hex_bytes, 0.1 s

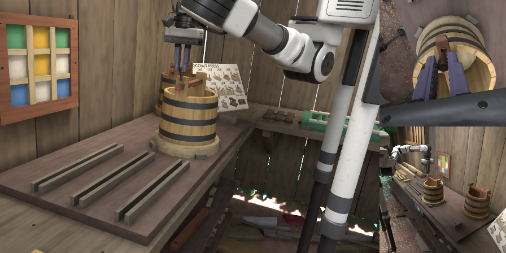R -17 107 990, 0 100 -1, -93 0 38, 15. Base. Camera 430, 3 29 96, 100 -10 0

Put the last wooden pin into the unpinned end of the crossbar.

7FA80481C800800800FFF800800800
